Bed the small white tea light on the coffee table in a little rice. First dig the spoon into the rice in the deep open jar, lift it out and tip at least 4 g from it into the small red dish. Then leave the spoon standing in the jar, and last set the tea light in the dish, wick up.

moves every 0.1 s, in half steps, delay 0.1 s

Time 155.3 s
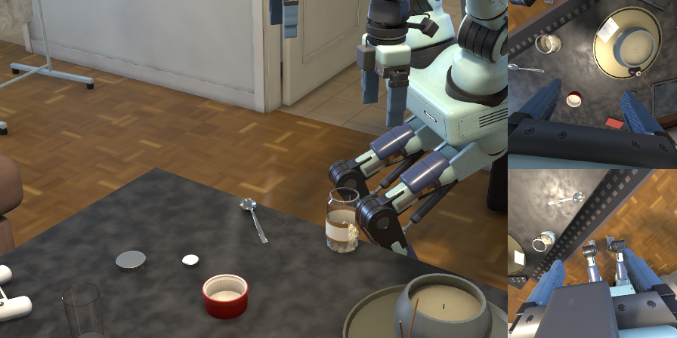C528 R516625646500600500473500596094e560565707 L556630541500600500527500404094e605567598

hold
R500504500 L500504500
R500516500e500516500 L500516500e498514500
R500532500e498532500 L500532500e496532502
R500550500e496550500 L500550500e496548502
R500564500e496558500 L500564500e494558501
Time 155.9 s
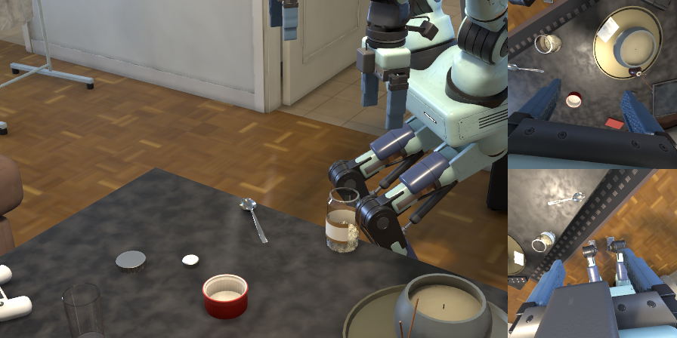C528 R516628646500600500473500596094e560569707 L556633541500600500527500404094e605570598

R498570500e494562503 L498570500e494562501
R498570500e494564503 L498570500e494562501
R498564500e492564503 L498564500e494562503
R498562500e492564503 L500562500e494560503
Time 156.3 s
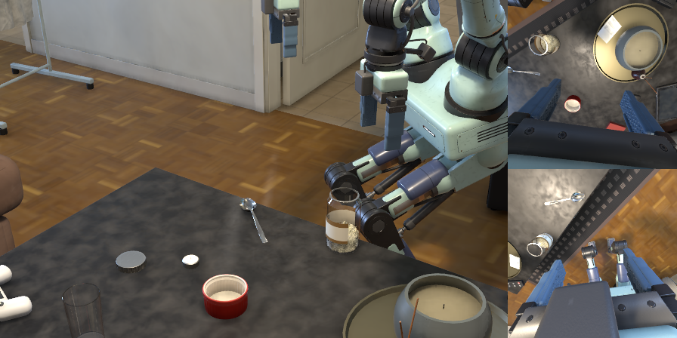C528 R516637646500600500473500596094e560576707 L556643541500600500527500404094e604578598

R500558500e492562503 L500558500e494560503
R500558500e492560505 L500558500e494558503
R500554500e494556505 L500554500e496556502
R502554500e494554505 L500554500e496552502
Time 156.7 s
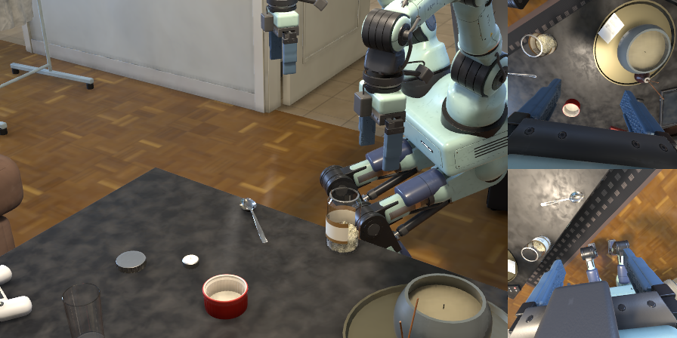C528 R516647646500600500473500596094e559586708 L556653541500600500527500404094e603587599

R502550500e494550505 L500550500e496548502
R502542500e494546505 L502542500e498544504
R502528500e496532504 L502528500e498530504
hold
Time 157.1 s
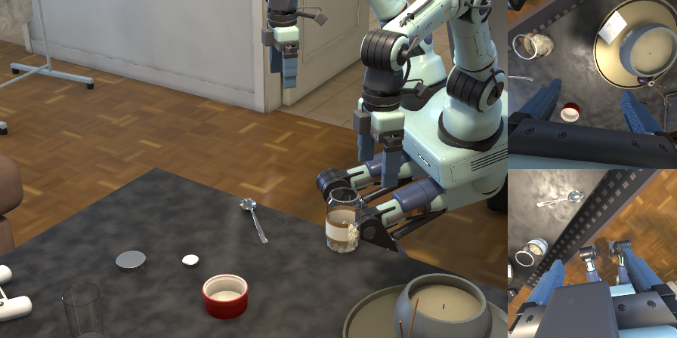C528 R516655646500600500473500596094e558595708 L556661541500600500527500404094e603595599

hold
hold
hold
R499502512 L486510501498502504495
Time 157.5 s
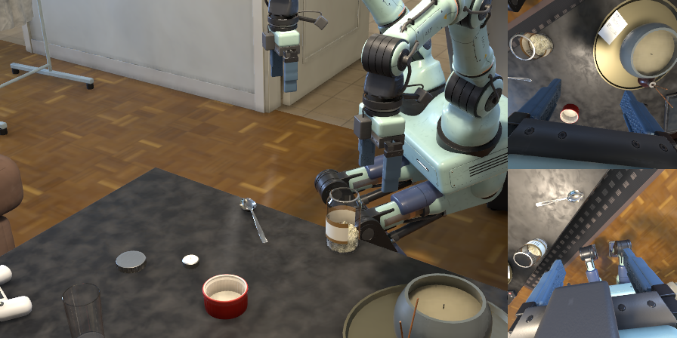C528 R516657646500600500473500596094e557597709 L556662541500600500527500404094e603597599

R500502526 L472520502497504508486
R500502550 L444536507495506516500
R500500572 L420550509496506520491
R500500594 L395566511494506525500
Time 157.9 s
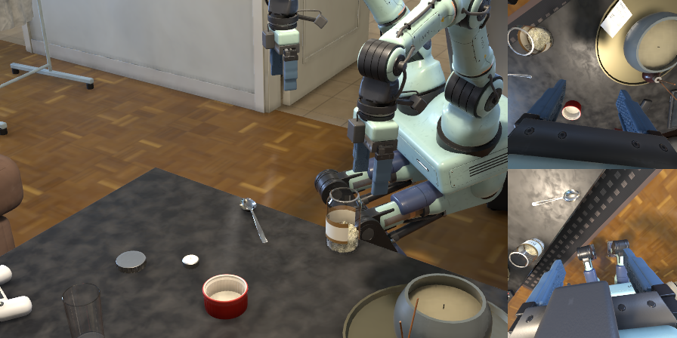C528 R516657652500600500473500596094e559595714 L550667542494600499525500403071e602598599

R500500610 L377578513494508525492
R500500620 L367586514494508525500
R501500624 L365590514494508525493
R501500626 L363590512494506525500
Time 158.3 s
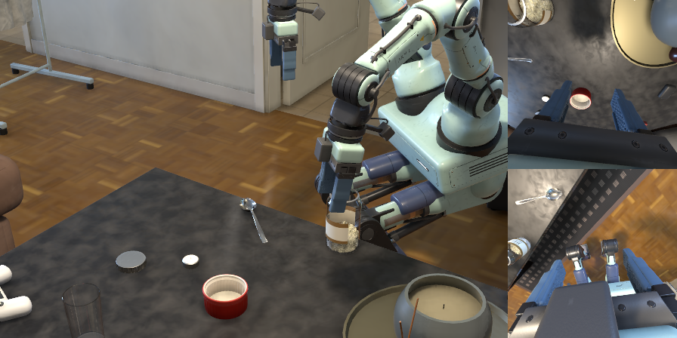C528 R516657668500600500473500596094e562591724 L533678543482598496521500402056e596602597

R501500626 L365592512496506522492
R501500628 L365594512496506522500
R501500626 L365596512496506522492
R502500616 L368598509496506522500
